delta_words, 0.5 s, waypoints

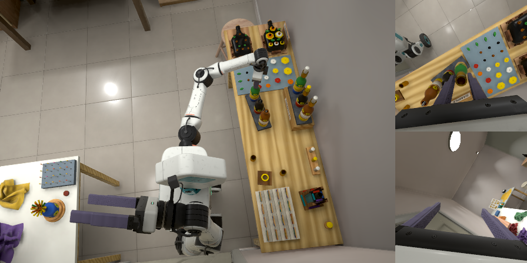R -330 671 62, -97 -24 8, -20 91 36, 128. L 179 1471 799, 0 100 0, 25 0 97, 40. Base. Camera 1694, -10 94 33, 99 10 0

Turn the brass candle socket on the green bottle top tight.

L right 0 tipaway 0 close 36 B500500500
